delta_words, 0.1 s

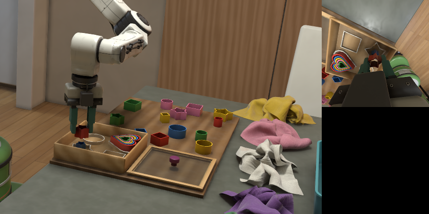R -161 545 1374, 0 100 0, -94 0 -34, 36. Base. Camera 643, 3 32 95, 99 -11 0

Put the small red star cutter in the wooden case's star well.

R down 5 tipaway 0 close 3 B500500500
